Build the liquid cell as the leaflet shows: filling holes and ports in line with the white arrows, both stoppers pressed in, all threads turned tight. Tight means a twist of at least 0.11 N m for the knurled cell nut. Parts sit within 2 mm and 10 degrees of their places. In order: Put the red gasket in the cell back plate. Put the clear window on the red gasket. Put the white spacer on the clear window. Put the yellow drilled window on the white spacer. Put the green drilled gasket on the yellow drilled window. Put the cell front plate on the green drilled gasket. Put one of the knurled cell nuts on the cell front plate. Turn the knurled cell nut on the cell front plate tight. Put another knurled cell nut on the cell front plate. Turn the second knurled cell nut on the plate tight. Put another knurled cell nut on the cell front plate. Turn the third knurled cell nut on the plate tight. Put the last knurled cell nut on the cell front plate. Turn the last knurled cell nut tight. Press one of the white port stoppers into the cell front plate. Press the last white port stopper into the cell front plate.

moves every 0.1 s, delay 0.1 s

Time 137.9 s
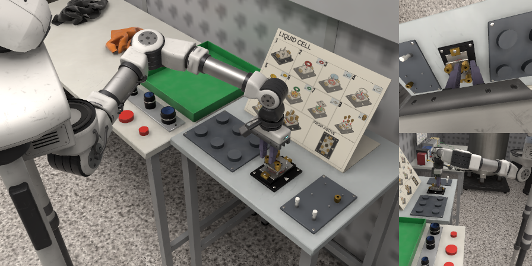C541 R540743501500600500418500558023e457668534

R500501500501440500500
R500500500501440500500
R500499500501440500500
R500500500500440500500
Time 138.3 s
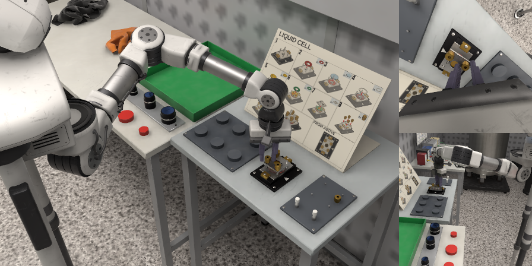C541 R540743501500600500402500478023e458663532

R500500500500440500500
R500500500500443500486
R500500500500463500500
R500500500500485500500
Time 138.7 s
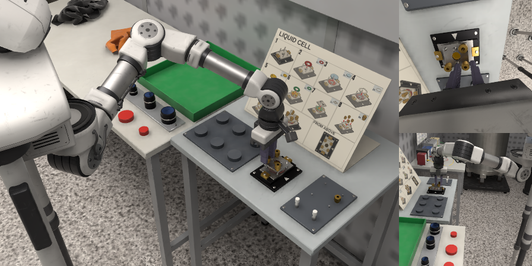C541 R540743501500600500442500419023e458658530

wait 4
R500500500500500500493
hold
hold
R500500500500523500500
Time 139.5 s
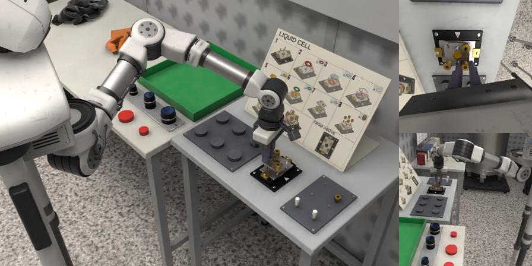C541 R540743501500600500443500418015e458658530

R500500500500546500500e498513506
R500500500500559500500
R500500500500560500500
R500500500499560500500
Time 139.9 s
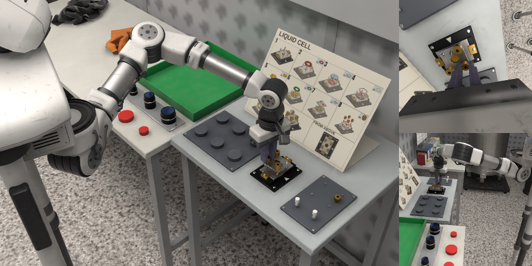C541 R540743501500600500406500465015e458663532

R500500500499560500500
R500500500500560500500
R500499500500560500500
R500499500500560500500
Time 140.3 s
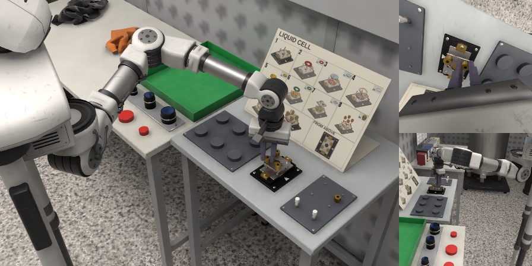C541 R540743501500600500411500546015e457668534

R500499500500560500500
R500499500500560500500
R500499500500560500500
R500499500500560501500
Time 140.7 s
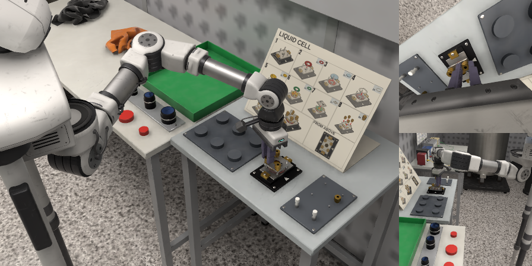C541 R540743501500600500474500597015e457671535

R500499500500560501500
R500499501500560500500
R500499501499560500500
R500499501499560500500
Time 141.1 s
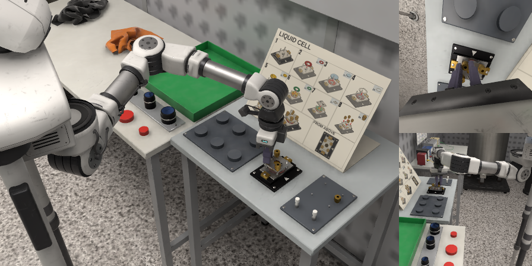C541 R540743501500600500554500584015e457675535

R500499501500560500500
R500499501500560500500
R500499501500560500500
R500499501500560500500
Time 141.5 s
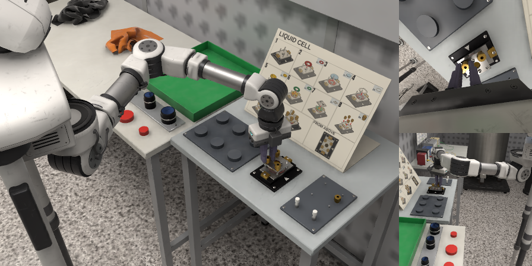C541 R540743501500600500599500516015e456677536

R500499501500560500500
R500499501500560500500
R501499501500556500510
R501499501500537500507
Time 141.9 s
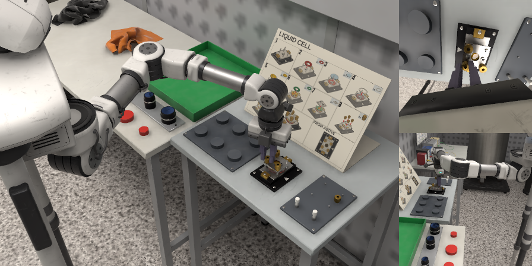C541 R540743501500600499578500438015e456680536

R501498501500516500500
R500499500
R500500499500496500500
R500501500501476500500
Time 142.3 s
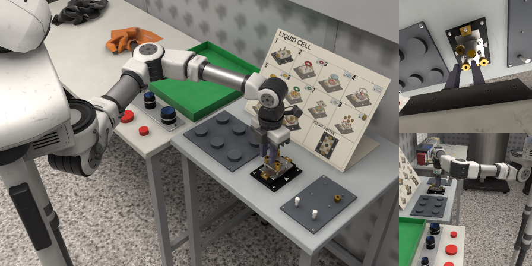C541 R540743501500600499562500421022e457680536

R500500500501455500500
R500500500500443500500e500499500
R499500500500440500500
R499501500500440500500
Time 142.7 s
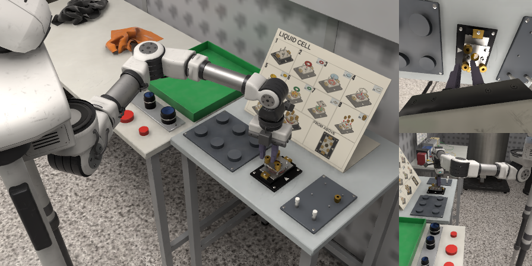C541 R540743501500600500596500471022e457679536

R500500500500440500500
R500500500500440499500
R500500500500440499500
R500500500500440500500
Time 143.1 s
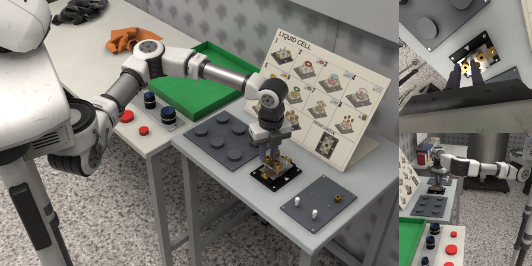C541 R540743501500600500586500552022e456676536

R500500500500440500500
R500500500500440500500
R500500500500440500500
R500500500500440500500
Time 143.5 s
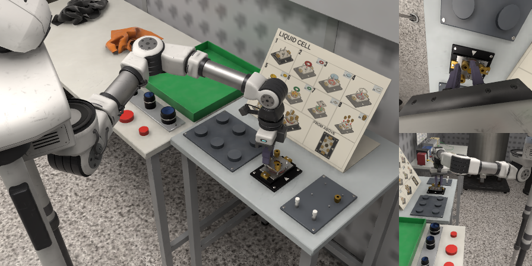C541 R540743501500600500519500598022e457673535

R500500500501440500500
R500499500501440500500
R500500500500440500500
R500500500500440500500
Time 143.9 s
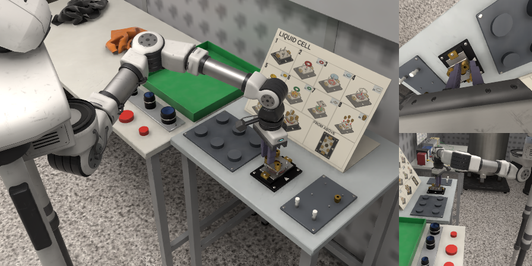C541 R540743501500600500440500580022e457669534

R500500500500440500500e500493498
R500500500500440500500
R500500500500440500500
R500500500501440500500
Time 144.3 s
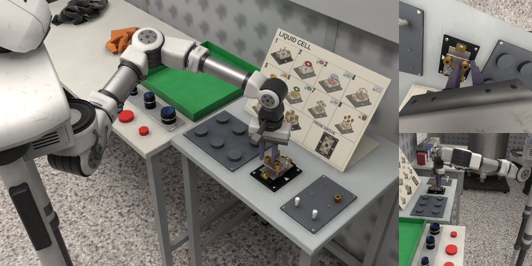C541 R540743501500600499400500509022e457665533

R500500499501440500500
R500500499500440500500
R500500500500444500486
R500500501500463500500
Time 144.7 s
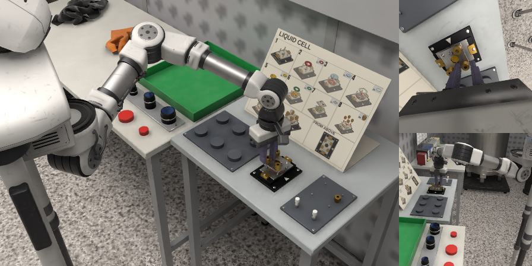C541 R540743501500600500426500432022e458660531

R500500500500484500500
hold
hold
hold
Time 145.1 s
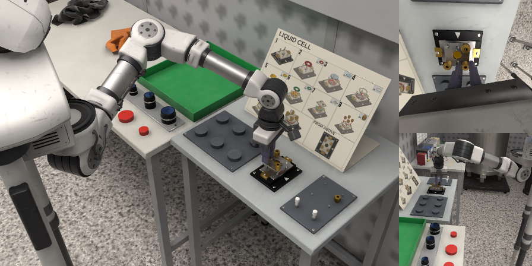C541 R540743501500600500444500417016e458659530

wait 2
R500500500500523500500
R500500500500547500500
R500500500500559500500e498516507
R500500500500560500500
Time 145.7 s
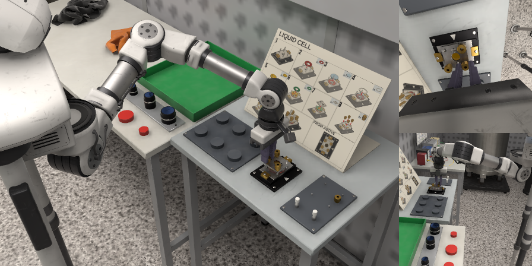C541 R540743501500600500416500446016e458662532

R500500500500560500500
R500500500499560500500
R500500500499560500500
R500499500500560500500
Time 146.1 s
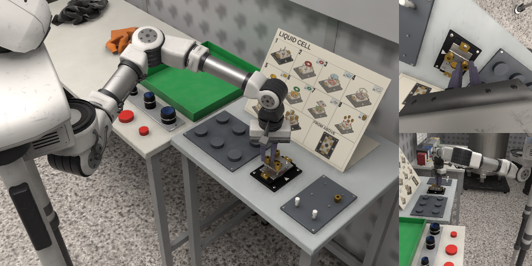C541 R540743501500600500403500526016e457667534

R500499500500560500500
R500499500500560500500
R500499500500560500500
R500499500500560500500
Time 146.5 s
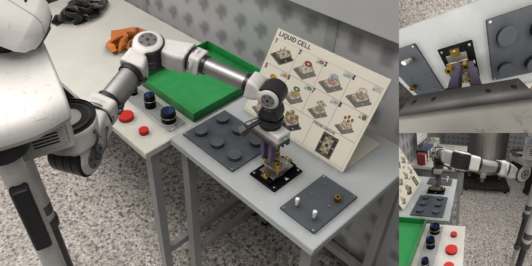C541 R540743501500600500455500589016e457671535

R500499500500560500500
R500499501500560501500
R500499501500560501500
R500499501500560500500
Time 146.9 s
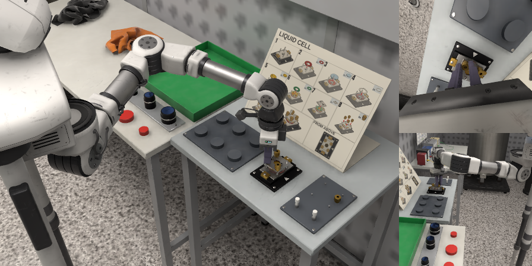C541 R540743501500600500536500593016e457674535

R500499500500560500500
R500499500500560500500
R500499500500561500500
R500499501500561500500
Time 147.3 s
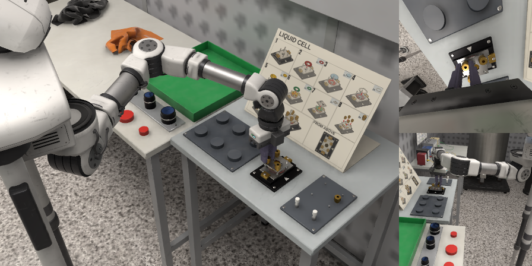C541 R540743501500600500593500537016e456677536

R500499500500561500500
R500499500500561501500
R500499499500561501500
R500500499500557501500
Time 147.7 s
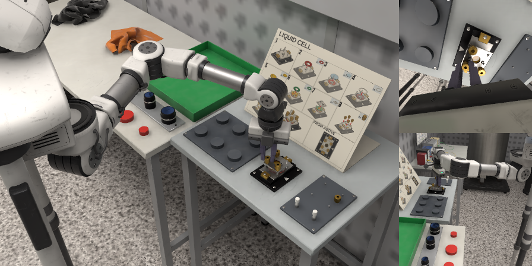C541 R540743501500600500589500455016e457679536

R500500500500537500500
R500500500500516500500
hold
R500500500500501500500
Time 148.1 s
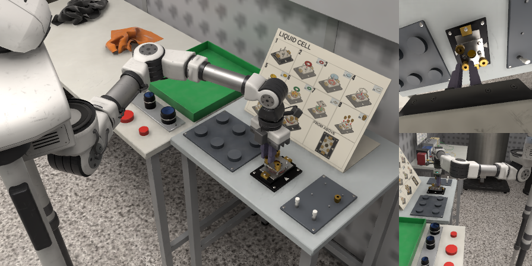C541 R540743501500600500562500422016e457680536

hold
hold
R500500500500500500511
hold
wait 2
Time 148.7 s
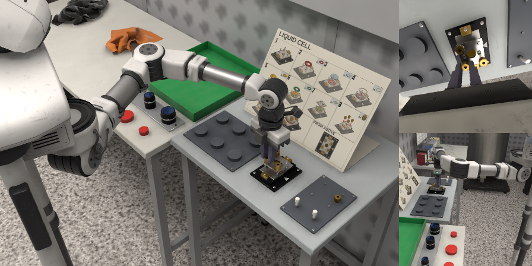C541 R540743501500600500562500422027e457680536

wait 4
R500494500
R502488499500497500500
R507486495500489500500
R512490490500480500500
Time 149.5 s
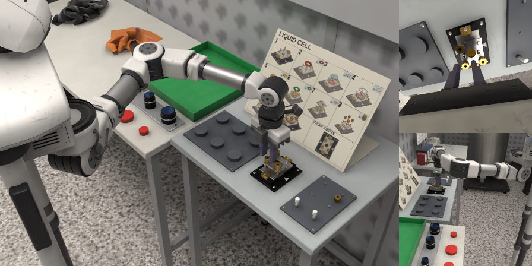C541 R541740501500600500564500424027e458678535

R519495486500470500500
R523498483500463500500
R526500481500458500500
R526500481500457500500e526500482
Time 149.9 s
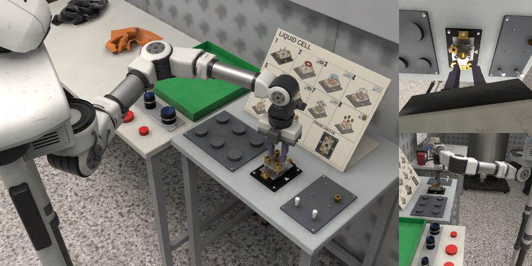C541 R549738495500600500591500458027e467676530

R526501481500457499500e527503481
R526501481500457499500e526502480
R526501481500457500500
R526500481500457500500
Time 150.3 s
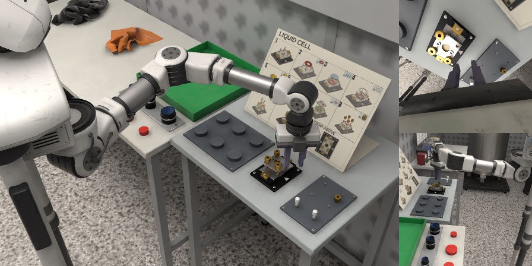C541 R559738488500600500599500517027e478676522

R526500481500457499500
R526500481501457499500
R527500481500457499500
R527500480500458500500
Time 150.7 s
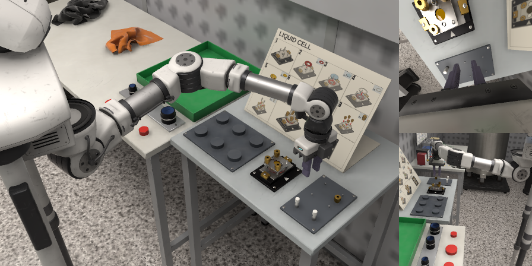C541 R570738480500600500572500570027e487676512

R526501481500459500500
R524503482500462500500
R522508484500469499500
R519513486501478499500
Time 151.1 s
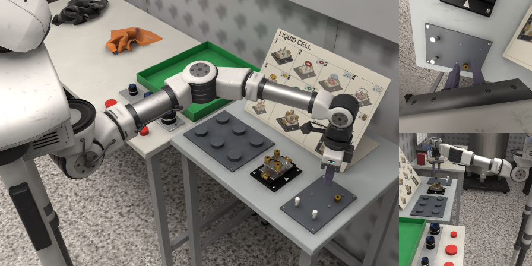C541 R581739473499600499524501597027e496678501

R513514491501488499500
R507510495
R503505499
R501502499
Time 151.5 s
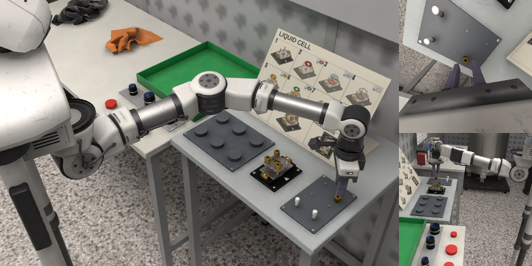C541 R585744470500600500509500600027e499680496

hold
hold
hold
R500505500
R500512500500499500500
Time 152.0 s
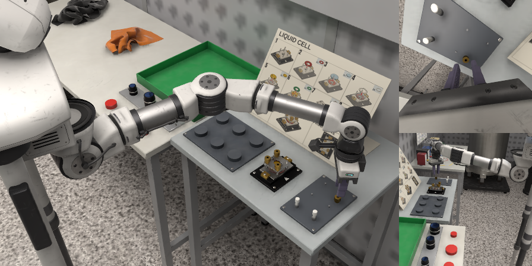C541 R586744470500600500509500600027e499680496

R500518500
R500519500
R500516500
R500511500
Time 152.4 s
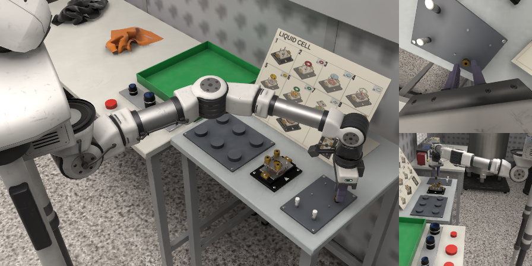C541 R586751470500600500509500600027e499684496

hold
hold
hold
R500500500500500500473
hold
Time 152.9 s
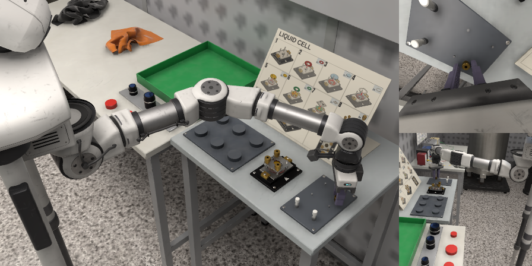C541 R586753470500600500509500600027e499685496

hold
hold
hold
hold
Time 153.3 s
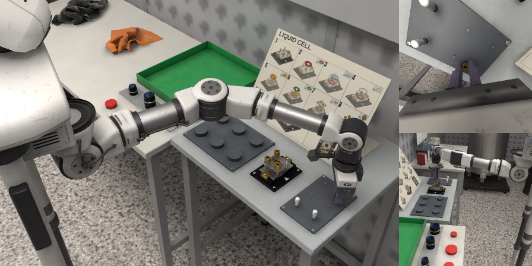C541 R586753470500600500509500600015e499685496

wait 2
R500494500
R500486500
R500474501
R499466501500498500500
R497466503500492500500
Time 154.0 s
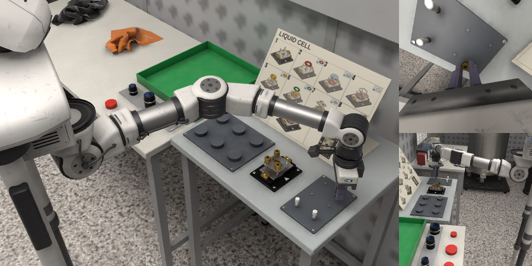C541 R586746470500600500508500600015e499680497

R493472506500485501500
R489482512500475501500
R485489516500466500500
R482496518500460500500
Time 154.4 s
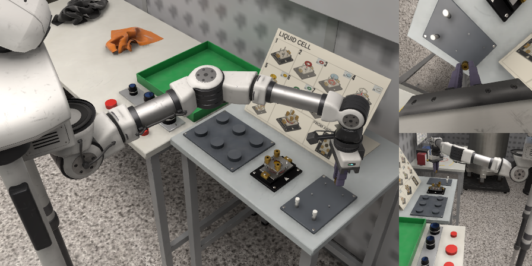C541 R582736473500600500482500598015e495674502

R481499518500458500500
R482501518500458500500
R482500519500458500500
R482500519500457500500
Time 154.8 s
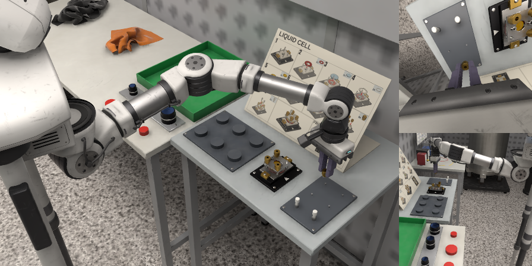C541 R575735480500600500431500573015e488671510

R481500519500457500500
R481500518500458500500
R482500519500458500500
R482500519500457500500
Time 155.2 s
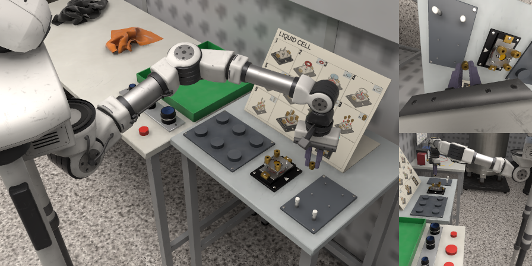C541 R567735488500600500402500522015e480667517

R482500519500457501500
R482500518500459501500
R483500517500460500500
R484500515500465500500
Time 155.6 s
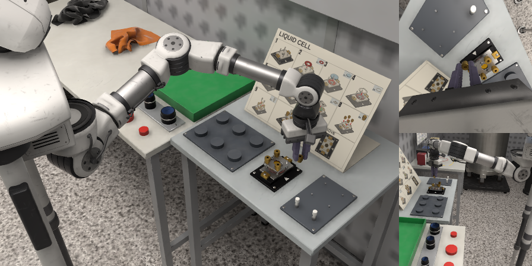C541 R560735495500600500407500464015e473663522

R487501513500471500500
R491505509500479500500
R494508506500485500500
R497511503
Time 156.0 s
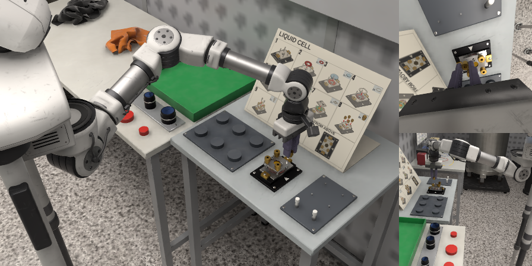C541 R555736499500600500426500432015e469661525

R499510501
R500506499500500500500
hold
R500500500
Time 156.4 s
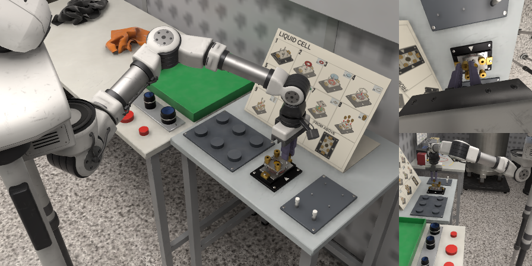C541 R554740500500600500429500429015e469662525

hold
hold
R500502500
R500504500
R500505500
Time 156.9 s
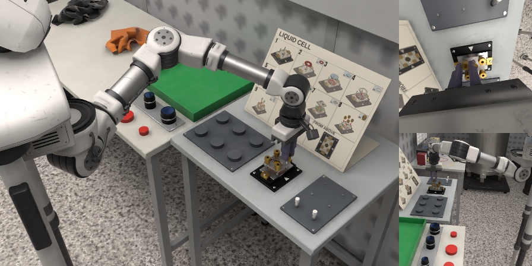C541 R554740500500600500429500429015e469662525

R500506500
R500505500
R500504500
R500503500
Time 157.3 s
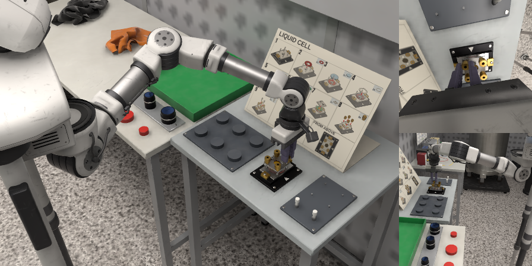C541 R554742500500600500429500429015e469663525

hold
hold
R501501500500522500500
R501501500500545500500
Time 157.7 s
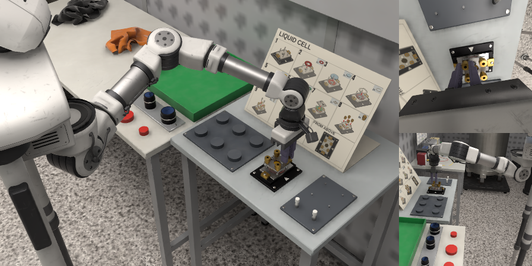C541 R554742500500600500423500436015e469663525

R501501500499558500500
R501501499499559500500
R500501499499560500500
R500501499500560500500
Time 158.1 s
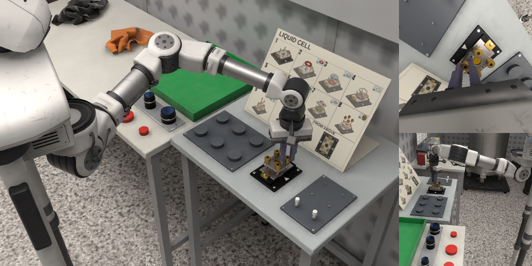C541 R554742500500600500401500511015e469668527

R500501499500559500500
R500501500500559501500
R500501500500559501500
R500501500500560501500
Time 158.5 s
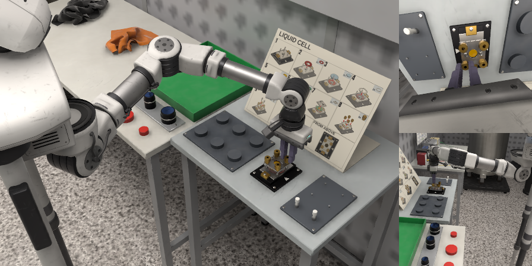C541 R554742500500600500440500580015e469671528

R500501500500559500500
R500501500500559500500
R500501500500559501500
R500501500500559501500
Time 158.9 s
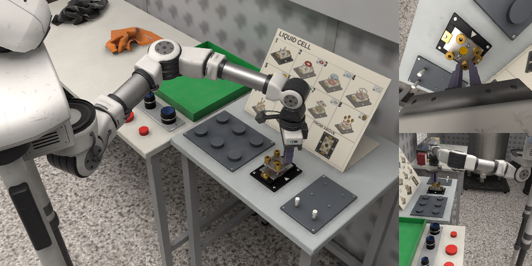C541 R554743500500600500518500598015e469674529

R500500500500558501500
R500500501499558500500
R500500501499559500500
R500500501500559500500
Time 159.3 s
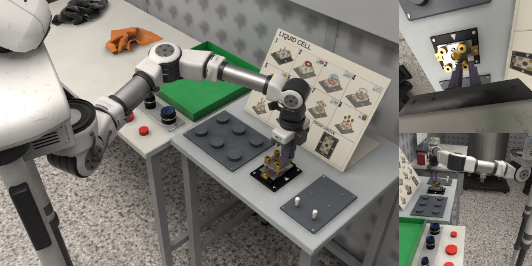C541 R554743500500600500584500554015e469677529

R500500501500559500500
R500500501500559500500
R501500501500559500500
R501500501500558500500
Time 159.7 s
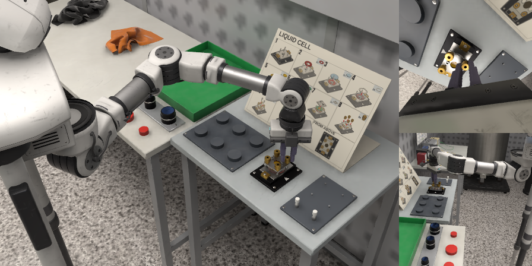C541 R554743500500600499597500475015e468679530

R501500501500558500500
R501500501500559500500
R501500501500559500500
R501500501500559500500
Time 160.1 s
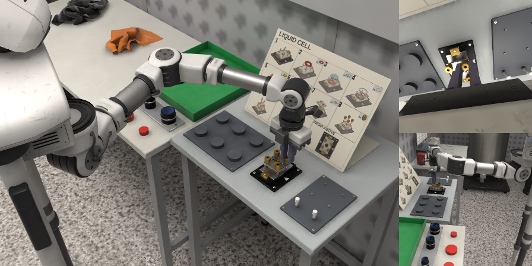C541 R554743500499600500548500412015e469680530

R501500501500559499500
R502500501500555499510
R502500501500536500507
R502500500500515500500
